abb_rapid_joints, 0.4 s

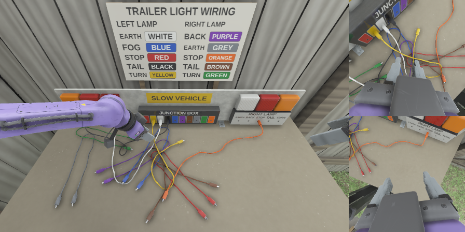R joints 151 103 67 122 -29 -131 43, 382 -405 297, 34 20 -92, 53 -85 1, 80. L joints 124 49 53 119 -66 -51 22, 492 109 134, 27 -37 -89, -81 -58 0, 32. Torso joints 744. Base. Head 0 46. Camera 130 0 621, 69 1 -72, 1 -100 0
T_ROB_R: MoveAbsJ [151.2,102.6,66.7,122.0,-29.0,-131.5,42.7], vmax, fine, tool0;
T_ROB_R: g_MoveTo 80.3;
T_ROB_L: MoveAbsJ [123.8,48.9,52.8,118.7,-65.8,-51.3,21.7], vmax, fine, tool0;
T_ROB_L: g_MoveTo 32.5;
Set_torso [744.3];
Set_base [0.0,0.0,0.0];
Set_head [0.5,46.4];

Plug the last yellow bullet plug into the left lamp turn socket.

T_ROB_R: MoveAbsJ [150.6,102.0,68.3,121.5,-25.0,-134.8,44.5], vmax, fine, tool0;
T_ROB_L: MoveAbsJ [108.9,28.3,57.9,101.2,-69.3,-40.9,16.1], vmax, fine, tool0;
T_ROB_L: g_MoveTo 28.7;
